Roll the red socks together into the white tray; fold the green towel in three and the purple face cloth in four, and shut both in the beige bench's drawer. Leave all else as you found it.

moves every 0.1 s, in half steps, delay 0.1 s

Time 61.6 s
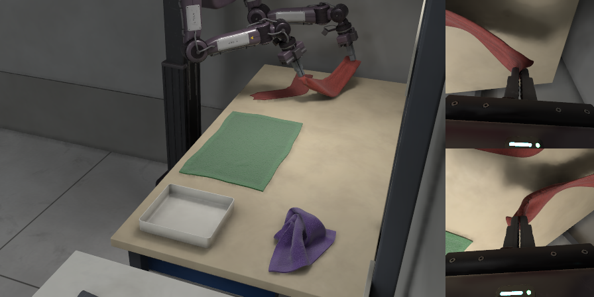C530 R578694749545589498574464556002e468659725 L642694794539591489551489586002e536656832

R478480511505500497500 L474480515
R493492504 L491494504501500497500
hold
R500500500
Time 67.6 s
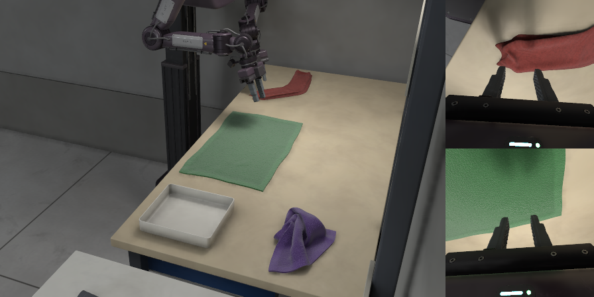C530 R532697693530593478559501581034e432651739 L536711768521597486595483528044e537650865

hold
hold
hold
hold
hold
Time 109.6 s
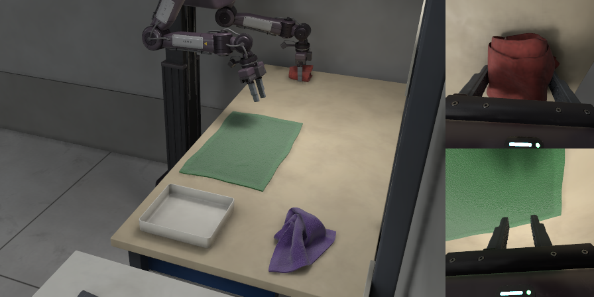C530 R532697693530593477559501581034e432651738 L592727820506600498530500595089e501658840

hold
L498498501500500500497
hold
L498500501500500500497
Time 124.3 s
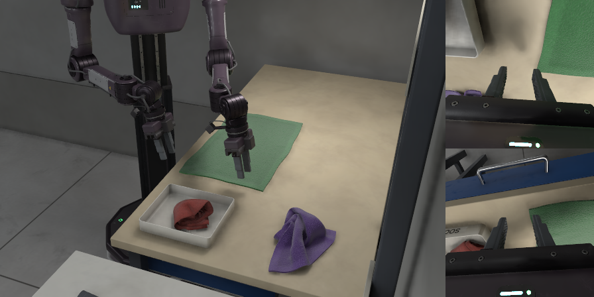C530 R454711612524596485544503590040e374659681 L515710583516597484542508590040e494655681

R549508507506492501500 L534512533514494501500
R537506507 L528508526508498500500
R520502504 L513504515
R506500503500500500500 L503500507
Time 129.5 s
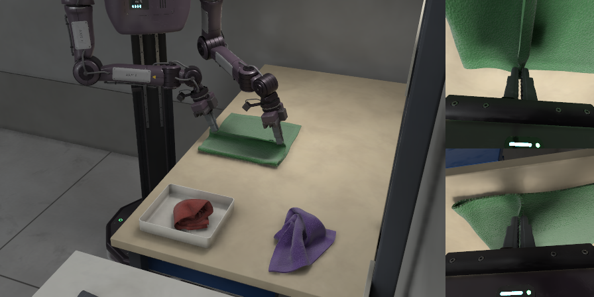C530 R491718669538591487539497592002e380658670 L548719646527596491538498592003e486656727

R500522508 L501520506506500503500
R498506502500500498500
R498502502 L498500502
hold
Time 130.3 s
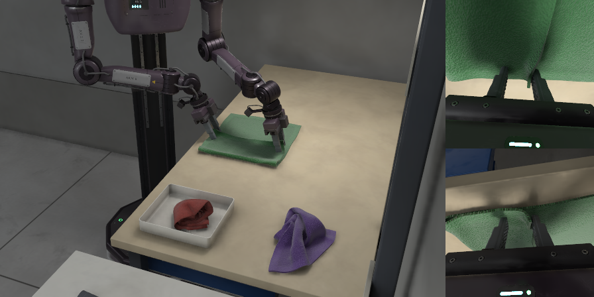C530 R491724671541590488538494592037e380658671 L549724648525597495539495592036e486656725

R482448486502512509500 L470446466487510493500
R469452468502510513500 L456456443490512498500
R467466457498510512500 L457470437499510506500
R469480458496508509500 L460482442506510513500
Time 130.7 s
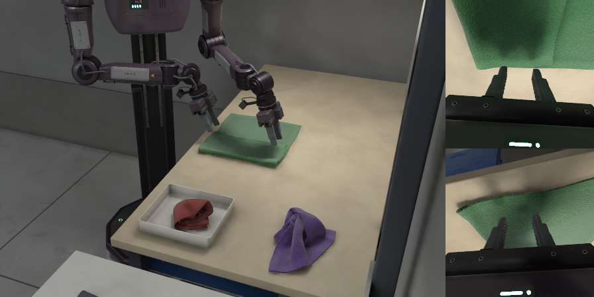C530 R488714668536593487546495589040e378658672 L543713640528595485545501589039e487655728

R474490465495506505500 L468492453508506514500
R480492476495504503500 L474494467508502510500
R488496490 L485494485
L494496497
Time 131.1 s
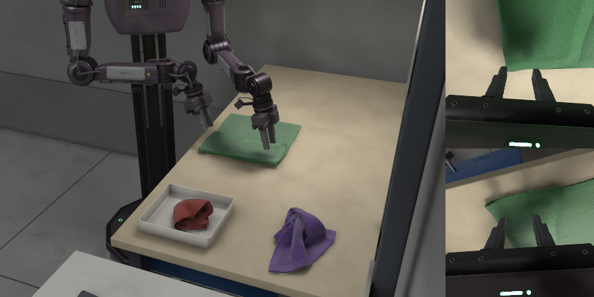C530 R483711660530594483550500587040e375658670 L536711629519598489549500587039e492658719

hold
hold
B499501500
B494504502
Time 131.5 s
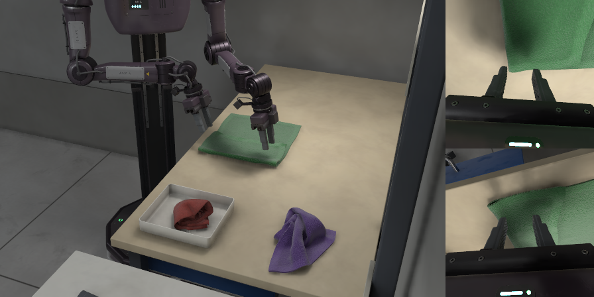C530 R482711660530594482550500587040e375658669 L536711629518598490549500587039e492658718

R498498502 B484511506
R499498506 B473519511
B463526515
B455531518
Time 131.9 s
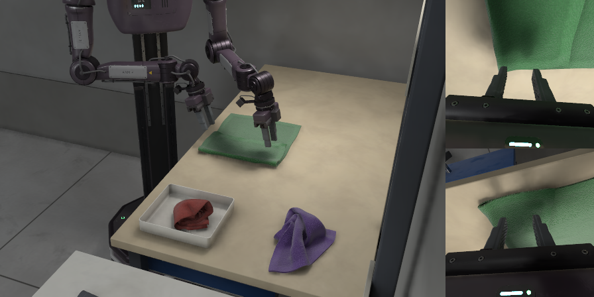C530 R485711666531594484549499587040e379658675 L540711636519598490548499588039e495658726

B451534519
B450535520
B452533519
B456530518
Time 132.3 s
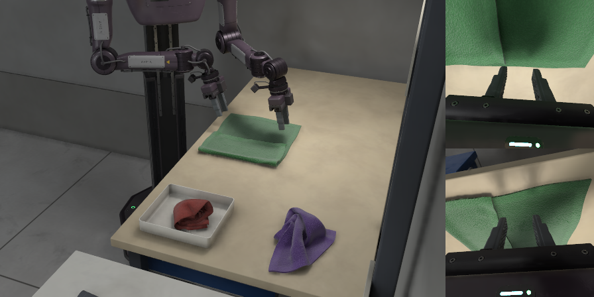C530 R499711695531594485543500590040e391658696 L555711668519598491543500590039e504658753

B463526515
B471520511
B482513507
B493505503
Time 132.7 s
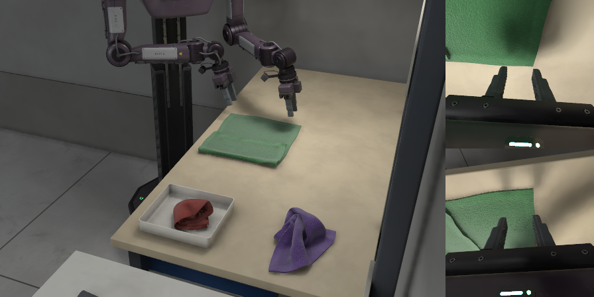C530 R508711717532594486539500592040e400658714 L565711693519598492539500592039e510658776

hold
hold
hold
hold
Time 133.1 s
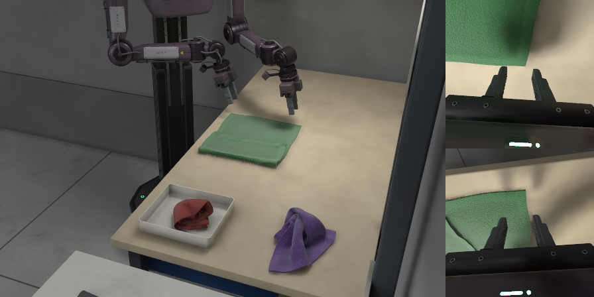C530 R508711718532594487539500592040e400658715 L565711695520598492538500592039e511658778

hold
hold
hold
hold
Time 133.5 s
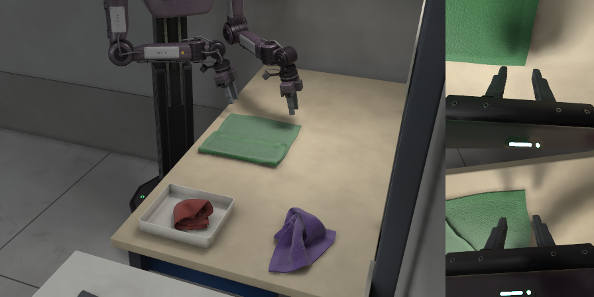C530 R508711719532594486539500592040e401658715 L566711696520598492538500593039e511658778

hold
R501516504 L503516503
R504534508499498502500 L510534503500498500500
R504542506501496503500 L510542503
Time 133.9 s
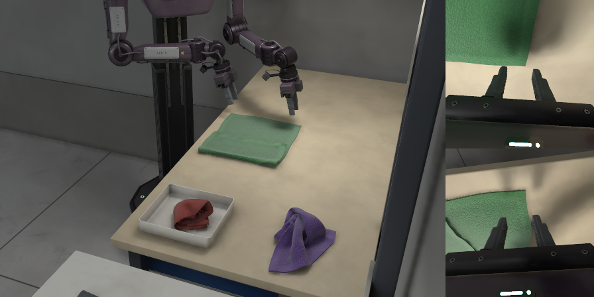C530 R508712719532594487539500592040e401658715 L566712695520598492538500593039e510658778

R501544503 L508542502
R499542504 L506540502499498497500
R499536504500498500500 L502534501
R499526502 L499526502
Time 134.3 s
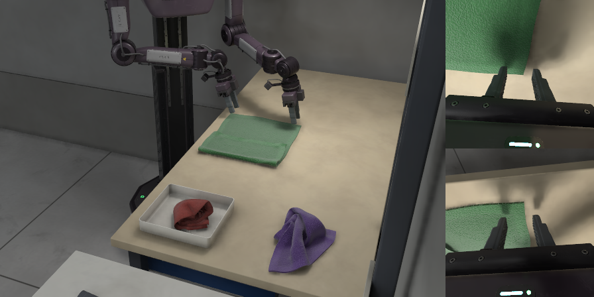C530 R509722720531594488537500593040e403658717 L568722695520598492537500593039e508658775

R497518501 L499518502500500500500
R497510501 L497508501
L497502501
hold
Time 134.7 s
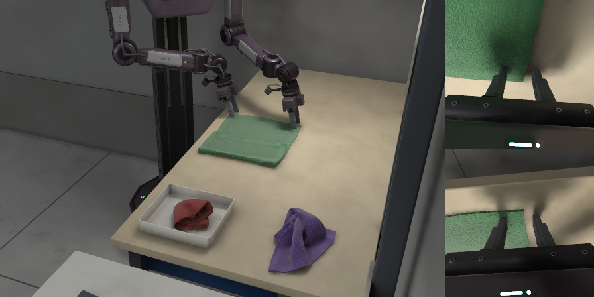C530 R510726720531594488536500593040e404658717 L568726695520598492536500593039e508659774

R497504501500500500460 L497502501500500500460
hold
hold
R496504501502500501500
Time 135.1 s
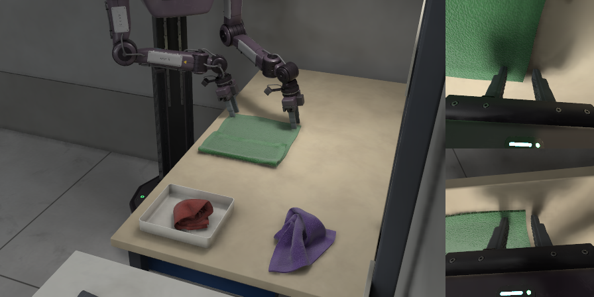C530 R510726720531594487537501593028e404658717 L568726695520598492536500593039e508659774

hold
hold
hold
hold
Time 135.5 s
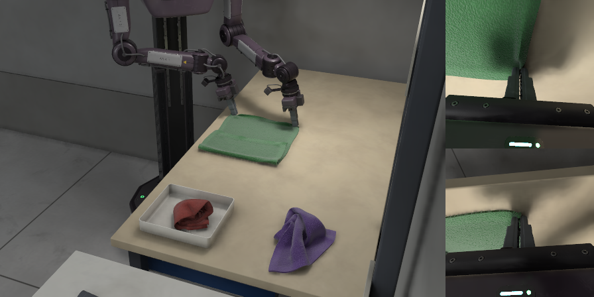C530 R510726720531594488537500593002e404658717 L568726695520598491536501593001e507659774

hold
hold
R494482494501500504500 L497480497495500496500
R490456486500500506500 L492454487489500494500
R485440474503500503500 L486438472485498493500
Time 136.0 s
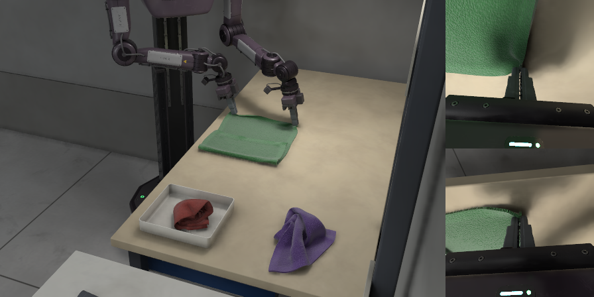C530 R509723719529595488537500593002e404658717 L568723694522597489536503593001e507659775

R478436459505500497500 L479436460485498493500
R472438438502498494500 L474438439483498494500
R467446422498500493500 L468442422484498499500
R464458410494500494500 L464454410484498503500
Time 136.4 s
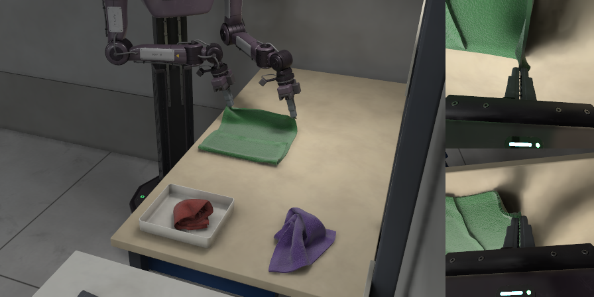C530 R505710708532594490536498593002e398659721 L564710683526594478535512593001e508658776

R459468405490500497500 L461466405486498504500
R460480403489500501500 L458480402491498503500
R459494405491500503500 L458490402
R459506405489500507500 L459504405499500502500
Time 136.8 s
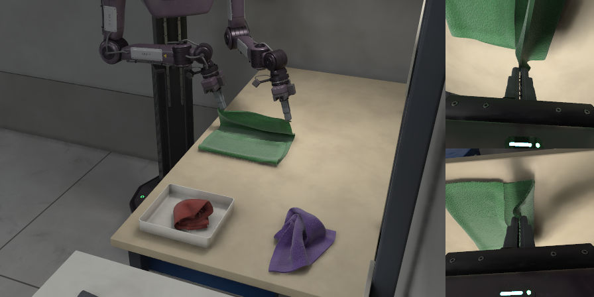C530 R496704686533593484536503593002e393659724 L555704662524593471534520592001e512659764

R461518407491500510500 L461516407504500501500
R462532410494500513500 L461532412507502498500
R465544419497502516500 L465544419511502493500
R474552439501504515500 L474550439508502490500
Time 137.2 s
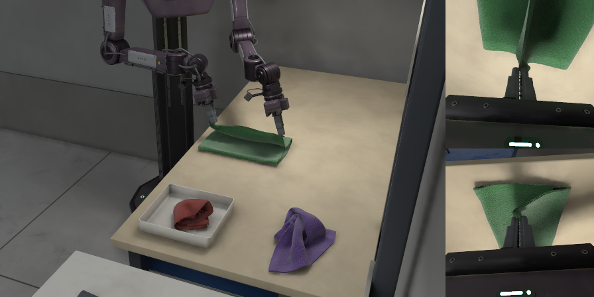C530 R488710666525594479535511593002e395658720 L547710642525594475535516593001e516656745

R482554458504504514500 L481552460499500489500
R488548477504502514500 L488550479494500494500
R492538491503500511530 L491538489490500497530
R496522499 L497520497
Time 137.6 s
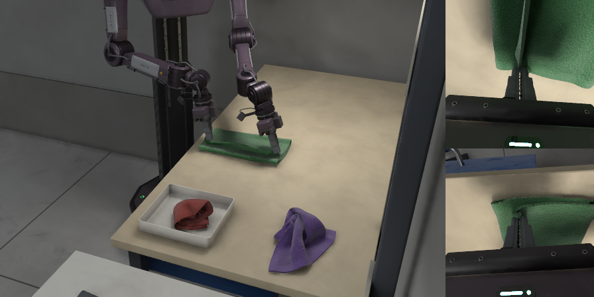C530 R485721657515597482536512593002e400658714 L544721633530592475536513592001e515652733

R496506499
L499500502
hold
hold
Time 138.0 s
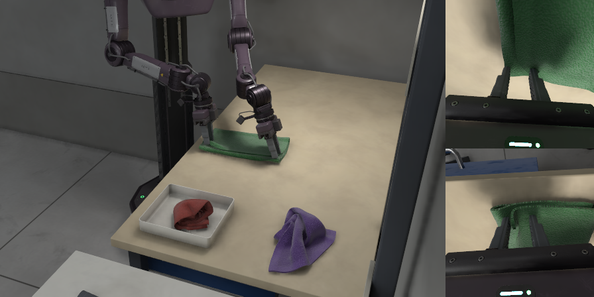C530 R485723657513597482536512593032e401657712 L544723632531591473535515592031e514652733

R501496503500502500503 L499498502500502500500
R500486500499510496500 L499492502503506499500
R497474495498518493503 L499484502505510497500
R497464489497522491500 L498476499505512497500
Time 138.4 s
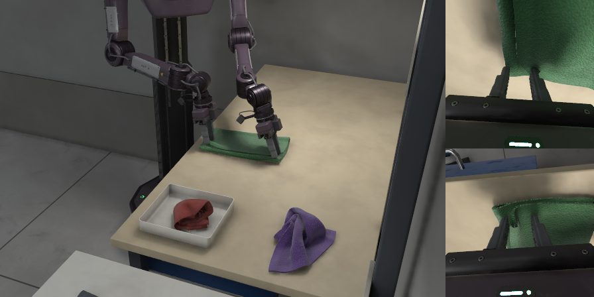C530 R485721656514597481541512591038e400658713 L544722632530592474538513591031e514652733

R499460485495526488504 L497474497507512498500
R499458479498530487500 L497472497508514496500
R499458470499532485504 L497468497508516496503
R503460465498534487500 L494468500507518498500
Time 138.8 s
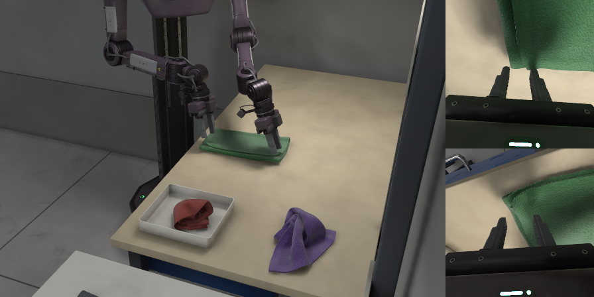C530 R484712652519595476560509580046e399658715 L543716631530592475548508587031e516652733

R504462463497534489500 L494468500506520500500
R503466459497534491500 L493470502504520499500
R503472457497534489500 L493470502502520501500
R504474455497536489500 L491470501500520500500
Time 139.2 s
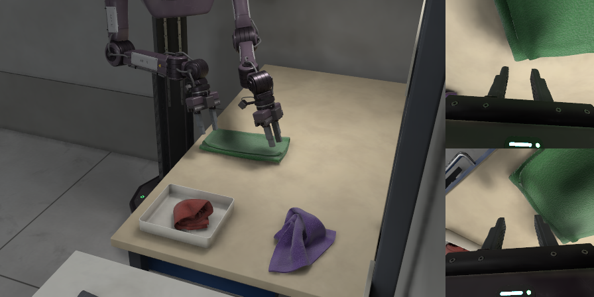C530 R485705643520593469579504561046e401658714 L542709631527593475561504579034e519652734

R504476455494536492500 L492470504498520499500
R505480458490532491500 L491470503499518497500
R503484457486530491500 L490474505499518496500
R503486459482530492500 L489476507498516493500
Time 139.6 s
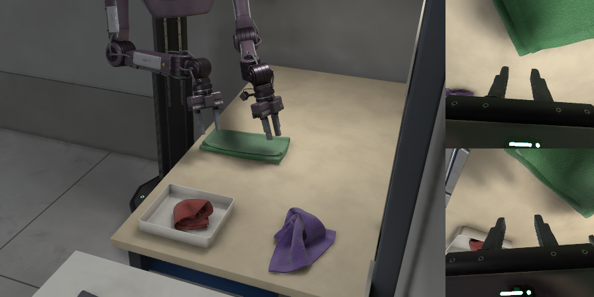C530 R487700633518590460592500539046e402656708 L540703631524593470572504570034e519653737

R504486463478528491500 L487480506499514491500
R502488467478522491500 L489482507501512492500
R504490470481516494500 L489482509500510494500
R504492470484508499500 L488484511
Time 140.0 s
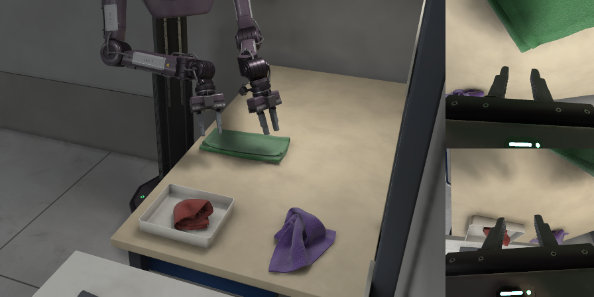C530 R488698624514581443598498521046e400653698 L538699632526591468579500562034e522654740

R503492472487502502500 L488486511496502499500
R502494482 L492492506
R501496496497500501500
hold
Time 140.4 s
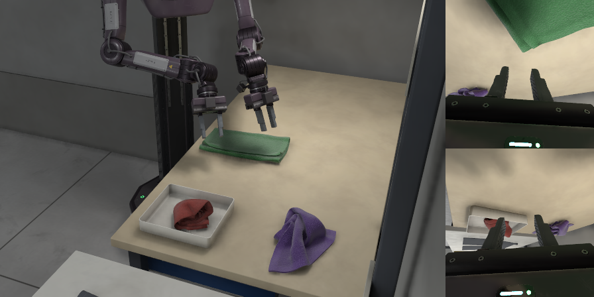C530 R489697619512577437598500518046e401650693 L536697634526590466580500560034e523655743

hold
hold
B503498501
B507495504
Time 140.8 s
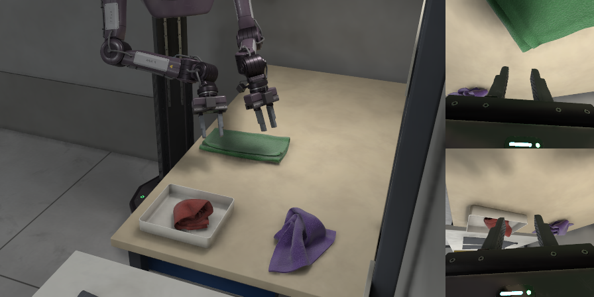C530 R489697619512577437598500518046e401650693 L536697634526590466580500560034e523654743

B512491506
B518487508
B523483511
B527480513
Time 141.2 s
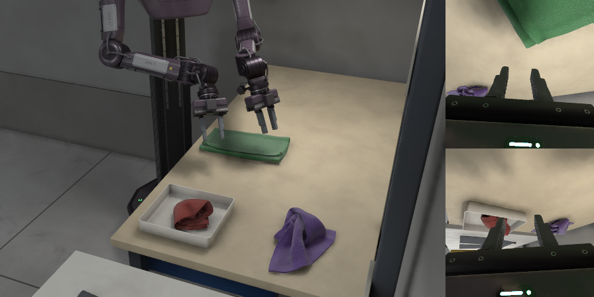C530 R490696613513577437598500521046e401650686 L537697628527590466578500562034e522654738

B531477515
R497498503 B536475517
B540472519
B542470520
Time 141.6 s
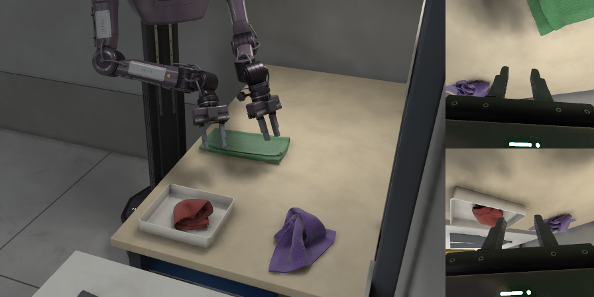C530 R491696598516577438597500525046e400650668 L538697616529590467575500566034e518654725

B545467521
B548466522
B550465524
B551464525
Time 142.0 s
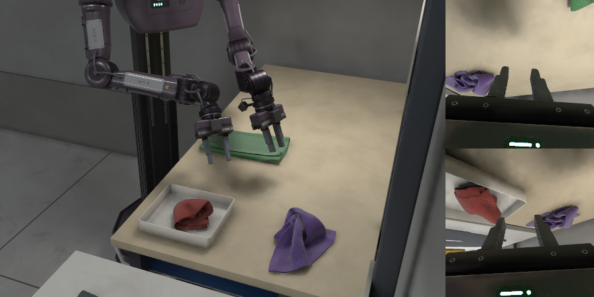C530 R495697577520577439595500532046e399650641 L540697598531590469571500571034e513654706

B551463525
B552463524
B552463524
B551464524
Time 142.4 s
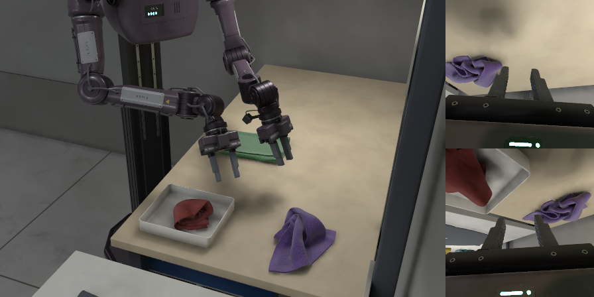C530 R501697554525577441592500539046e400650611 L545697578533590472565500576034e509654685

B550464524
B548466523
B546468522
B543469521
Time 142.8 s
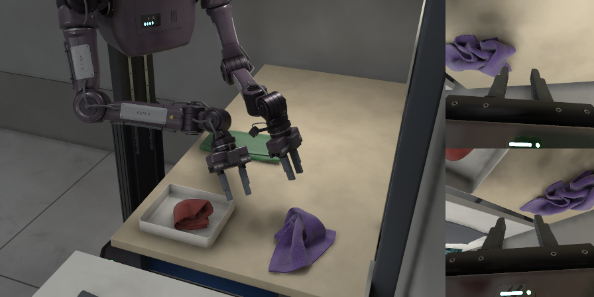C530 R509697532529577443589500545046e404650582 L550697560535590474559500580034e507654663

B540471519
B536474517
B533477515
B528480514
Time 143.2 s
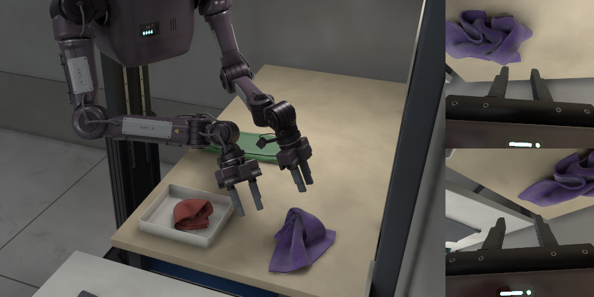C530 R516697516532577445586500550046e408650558 L555697545536590476555500584034e507655646

B524483512
B519486509
B514490506
B508494504
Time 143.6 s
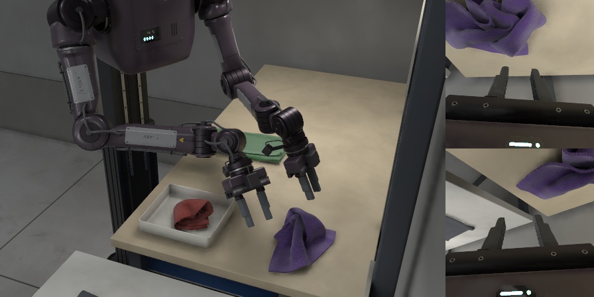C530 R520697507534577446585500553046e412650544 L559697537537590478552500585034e507655635

B503497502
hold
hold
hold
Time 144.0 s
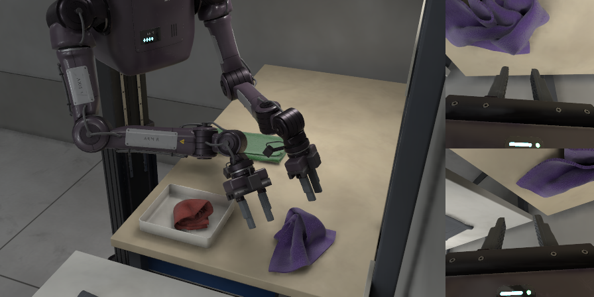C530 R521697506534577446584500554046e412650541 L559697537537590478552500586034e507655633

hold
hold
hold
hold
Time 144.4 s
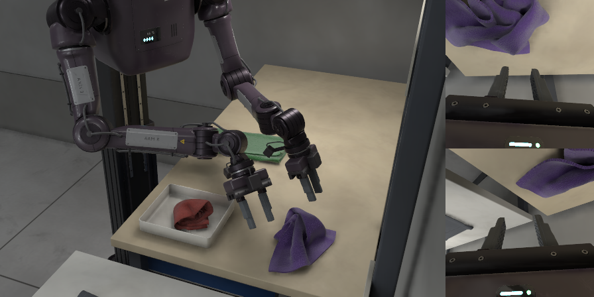C530 R521697506534577446584500554046e413650541 L560697536537590478552500586034e507654633

hold
hold
R505512494 L517508504
R512528489498500499500 L538518508
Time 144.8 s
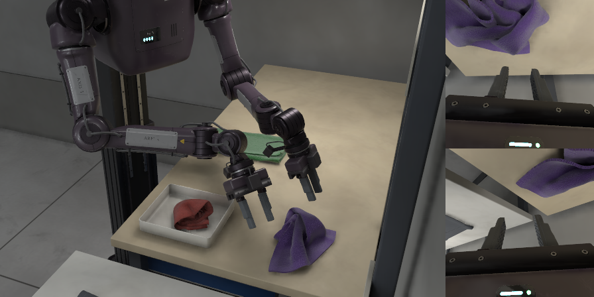C530 R521697506534577446584500554046e413650541 L560697537537590478552500586034e507654633

R517536486498498499500 L549524510502498501500
R519538487498498499500 L554528511
R517542486 L554534511
R517544486498498499500 L549542507499500502500
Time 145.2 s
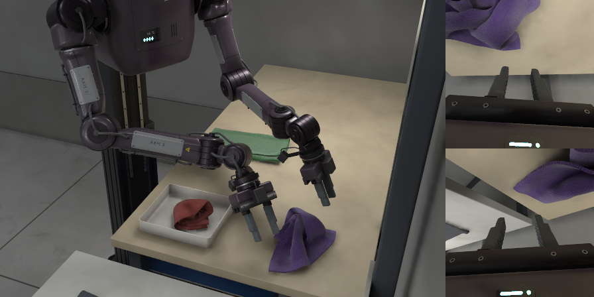C530 R525706502535576445584500554046e417650543 L571704539537591479551499586034e507654630

R514546486497498497500 L530554499
R513548487 L509560492502498501500
R511544491498498499500 L493556486
R506538492 L483546483
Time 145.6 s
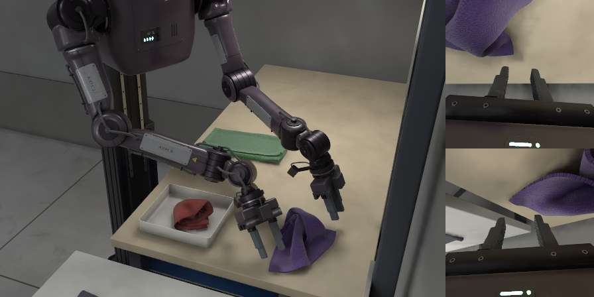C530 R529716499536575444584500555046e423649546 L577716538535591480550500587034e508652625

R501532496 L479538485
R500526500 L482528487
R497522500 L485522493
R497516500 L491516498
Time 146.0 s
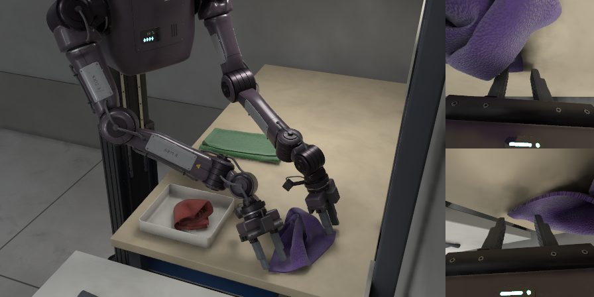C530 R530724498537575444583500556046e428648548 L574724534536591480550500587034e508650620

R497508500 L496508499
hold
R496502502500500500500
R496502502500500500460 L499502502502500501465
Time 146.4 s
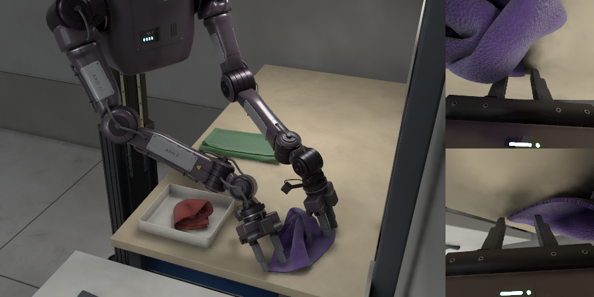C530 R530725498537574444583500555046e430647549 L573726534536591479550500587034e508650619

R497502500500500500460
R497502500502500501460
L497502503500500500500
R496502502499500502490
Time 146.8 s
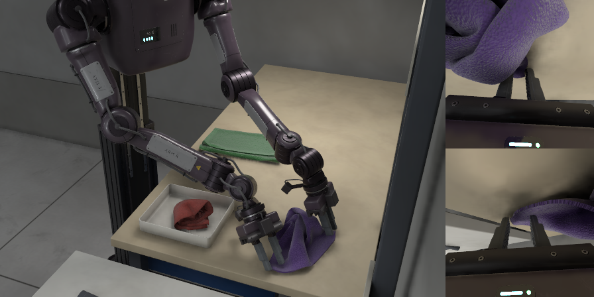C530 R530725498538574445583499555024e429648549 L573726533536591479550500587012e508650619

R496502502499500502491
R494502501500500503495
hold
hold
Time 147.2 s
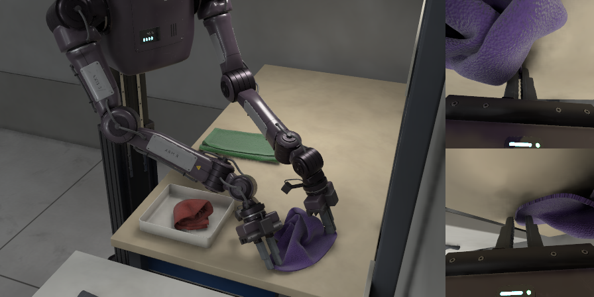C530 R530725498537574444583500556010e430648549 L573725533536591479550500587003e508650619

R497502500500500500500
hold
hold
R496480499501498508500 L497482503507502504500
R494454498502496517500 L497458503513506506500
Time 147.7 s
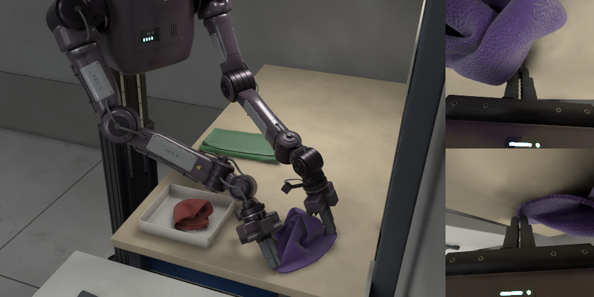C530 R530725498538574444583500556003e430648549 L573725533536591479550500587003e508650619

R495432493503494515500 L498434496516510506500
R494422492505494512500 L494424495515512504500
R492412485508492512500 L493412489507516501500
R491404480509492511500 L493406484498518499500
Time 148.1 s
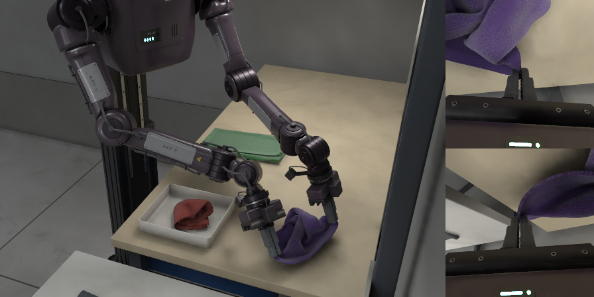C530 R530712497532579448580507559003e426648545 L573713533531594486556494583003e511649618

R489404473507492511500 L491406477494518495500
R488406467504490511500 L490406471489518491500
R485408459501490508500 L490408465487518487500
R483412455502490504500 L488410461487518487500
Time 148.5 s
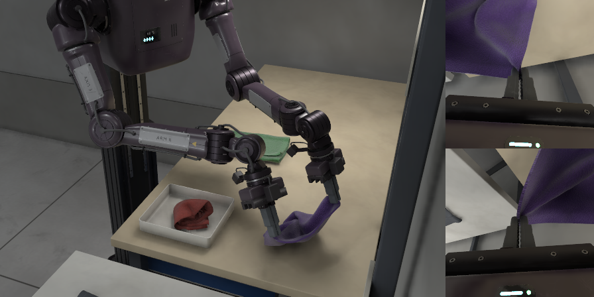C530 R528692491528584454575510565003e425646541 L571693527532592478566494575003e511649620

R481412451500490500500 L487412456489518485500
R481416448497490497500 L486414452490518484500
R481418442494490498500 L484416448493518484500
R480420439494490498500 L484416445493516484500
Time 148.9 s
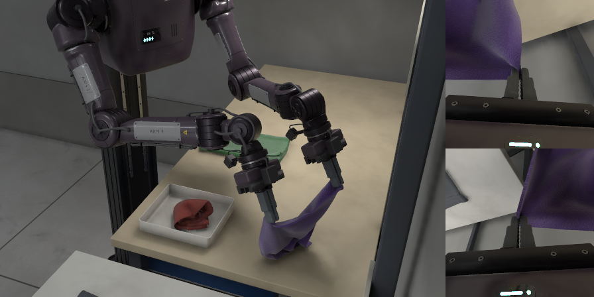C530 R524673480531584456570511570003e425645539 L569674518539586466575492566003e514647618

R477424437494492498500 L483420442493514484500
R477426437494494498500 L482424441491512482500
R481436442 L484434445491506482500
R481448451498500499500 L486446454492502485500
